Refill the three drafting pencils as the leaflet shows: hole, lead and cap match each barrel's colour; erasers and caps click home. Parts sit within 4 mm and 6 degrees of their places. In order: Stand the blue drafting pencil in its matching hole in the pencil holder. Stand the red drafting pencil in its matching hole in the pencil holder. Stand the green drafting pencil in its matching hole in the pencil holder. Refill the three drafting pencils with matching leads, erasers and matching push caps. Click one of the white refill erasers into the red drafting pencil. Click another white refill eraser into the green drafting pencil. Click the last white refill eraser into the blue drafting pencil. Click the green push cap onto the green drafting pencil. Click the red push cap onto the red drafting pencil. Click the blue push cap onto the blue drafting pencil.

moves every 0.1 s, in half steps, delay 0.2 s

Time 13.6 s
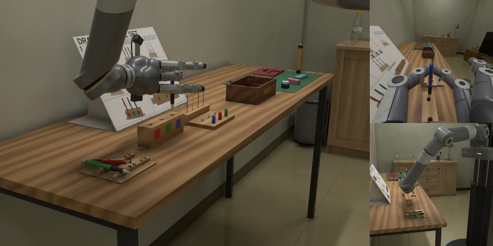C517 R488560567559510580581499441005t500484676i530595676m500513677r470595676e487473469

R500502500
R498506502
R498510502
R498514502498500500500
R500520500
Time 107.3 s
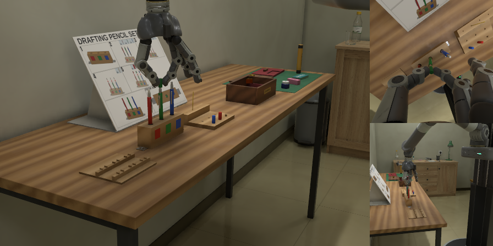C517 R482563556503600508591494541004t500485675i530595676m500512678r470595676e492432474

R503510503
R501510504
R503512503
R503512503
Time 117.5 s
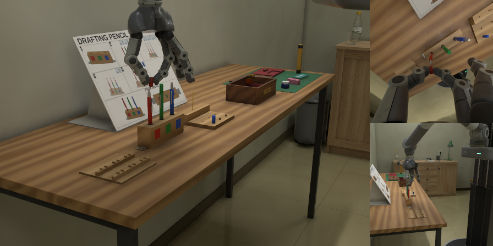C517 R476558542501600500591499541005t500484676i530594676m500513678r470595676e494425469

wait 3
R498500502502500500500t500510496i500502499m500485494r500502499
R495502505504500499500t500514494i500502500m500480491r500501500
R493506506506500499500i500501500m500479491
R493508506508500498500i500499501r500499501
R495508503506500499500
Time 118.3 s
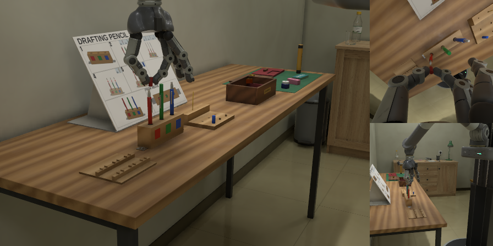C517 R475558543501600502591498541004t500485675i530596675m500513678r470597676e494426468

R498510502504500499500
R500516502
R500520500
R502518500
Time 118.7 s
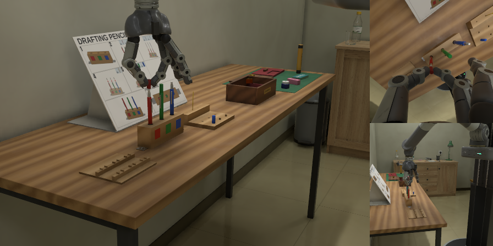C517 R475561544502600506591496541004t500485675i530595676m500513678r470595676e492429466

R502514500
R500512502
R500512502
R502512502
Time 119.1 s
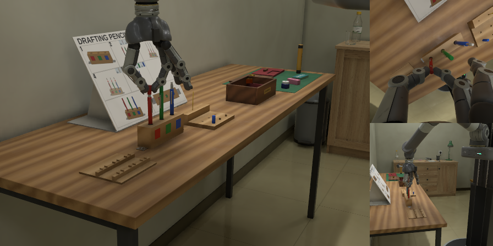C517 R475564544502600506591496541004t500485675i530595676m500513678r470595676e492431467

R503512503
R503512503
R502512502
R502508500498500500500
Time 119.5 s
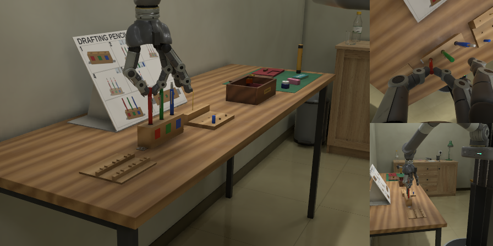C517 R475566545502600506591496541004t500486675i530595676m500513678r470595676e491432468

R502504500
R500496502496500501500
R500490500495500503500
R500488500
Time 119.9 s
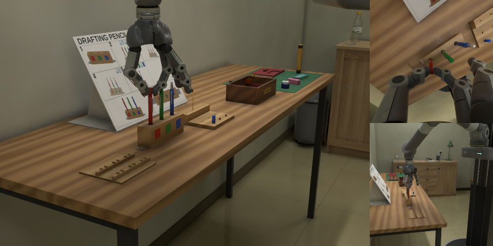C517 R475565545501600505591497541004t500486675i530595676m500513678r470595676e492431469

R502490500498500502500
R502494500498500500500
hold
R498500502
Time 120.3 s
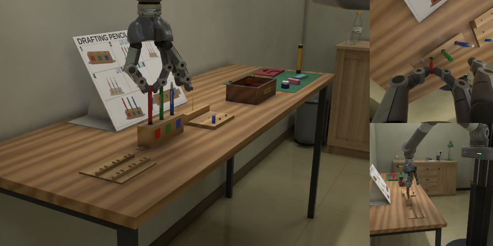C517 R476563545499600502591499541004t500485675i530595676m500513678r470595676e492429471

hold
hold
hold
R502504500
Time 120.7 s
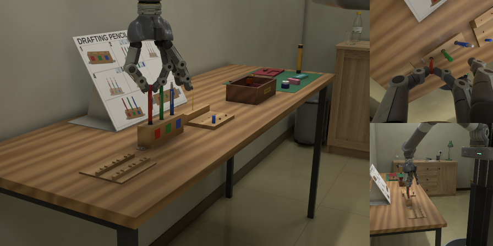C517 R475563545500600502591499541004t500485675i530595676m500513678r470595676e492429471

R502508498
R500510498
R500508498
R500506498
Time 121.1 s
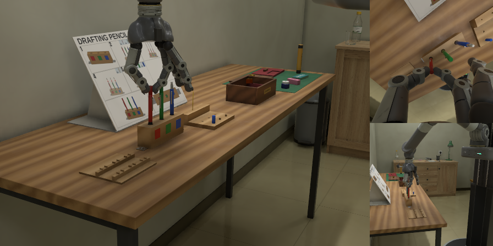C517 R476565545500600502591499541004t500485675i530595676m500513678r470595676e492430471

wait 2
Rt500507497m500489495
Rt500499500m500499500
Rt500498500m500501500
Rt500497500m500502500
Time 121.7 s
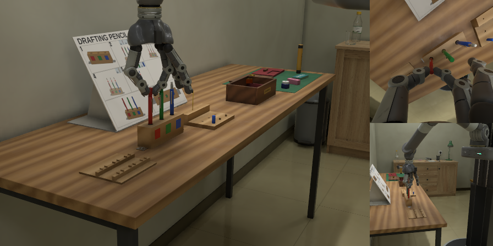C517 R476565545500600502591499541005t500485675i530595676m500513678r470595676e492430471

Rt500497500m500504500
Rt500495500i500508496m500506500r500508496
Ri500517491r500517491
Ri500522486m500502500r500517490
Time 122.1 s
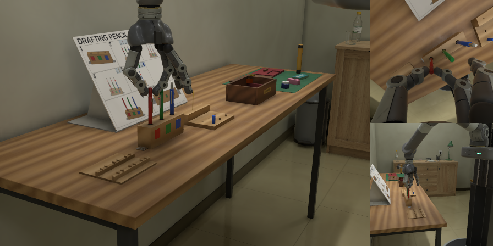C517 R476566544500600502591499541012t500482675i530595676m500517678r470596676e492431471

Rr500514491
Ri500513490r500507495
R500494500r500508494
R500488500i500505496r500505496
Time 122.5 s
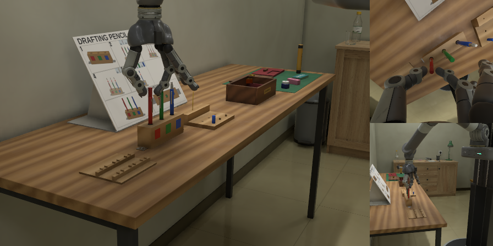C517 R475566545500600502591499541019t500478675i530617663m500520678r470613667e492431471

R502470502i500502498r500506495
R508444507i500502498r500505496
R518434519500498500500r500505495
R536442533
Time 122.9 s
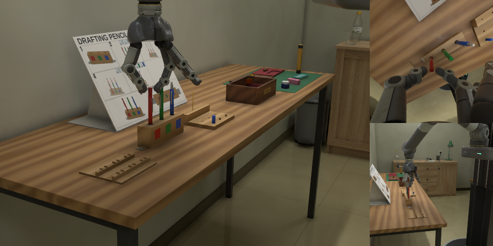C517 R476558545500600502591499541019t500478675i530624658m500520678r470621660e494425470

R554470552498498498500r500504496
R567506565498496498500
R577540573r500505496e495530573
R580562575500498500500r500505496e494548585
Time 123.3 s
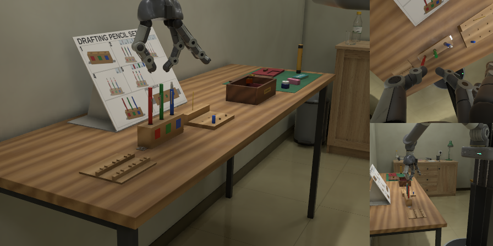C517 R485551554500600502591500542019t500478675i530625657m500520678r470621660e496421478

R580574575500496500500r500503497e497558593
R580582575500496500500e502566596
R577584573500496500500
R574582570r500503497
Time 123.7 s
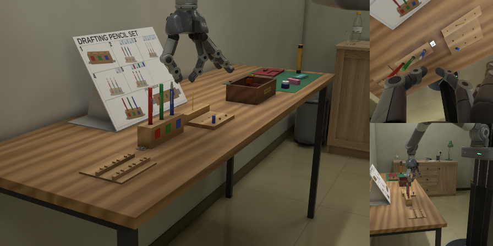C517 R505568573500600500589500545019t500478675i530625657m500520678r470623659e496434498

R564576560500498502500
R546564543
R528546527
R510526510502500500500
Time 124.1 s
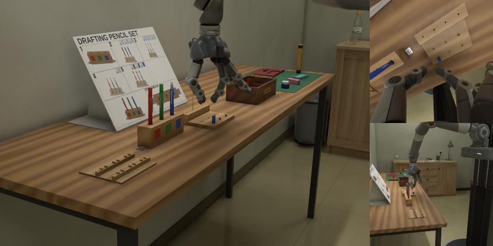C517 R518583585500600499588501547019t500478675i530625657m500520678r470622660e500448517

R500510502
hold
hold
hold
